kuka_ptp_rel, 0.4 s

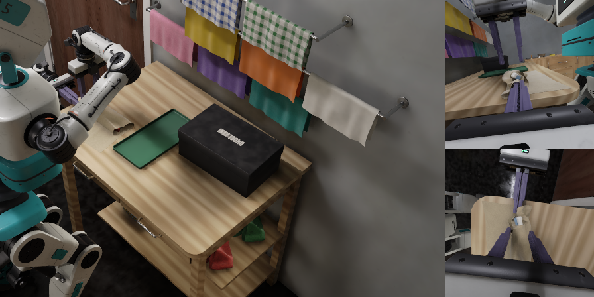R joints 110 -5 -104 81 113 -78 -8, 399 97 90, 0 0 -100, 100 -1 0, 49. L joints 4 33 -4 87 123 -89 -92, 383 154 20, -1 -100 0, -100 1 0, 2. Torso joints 281. Base. Camera -542 -1353 1480, 55 46 -70, 69 -72 7

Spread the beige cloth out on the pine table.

R: PTP_REL {A1 -0.42, A2 -4.29, A3 0.91, A4 -4.97, A5 0.43, A6 -1.25, A7 -0.24}
R: GRIP(44.8)
L: PTP_REL {A1 0.09, A2 -0.13, A3 -0.13, A4 -0.29, A5 -0.13, A6 -0.04, A7 -0.20}
L: GRIP(0.0)
